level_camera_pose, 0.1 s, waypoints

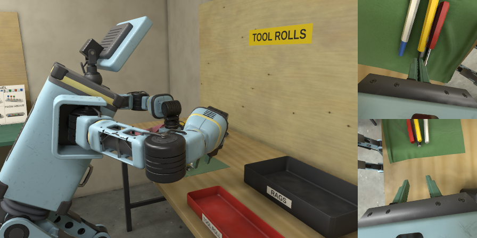R 72 405 980, -18 88 44, 85 -8 51, 44. L -40 463 1241, 0 100 0, -86 0 -51, 3. Base. Camera 501, -1 24 97, 100 2 0
R518601495482588544585492551044 L490616560500600500414500449003 B500500500

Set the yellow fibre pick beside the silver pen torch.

R518601495482588544586492551044 L489616559500600500414500449000
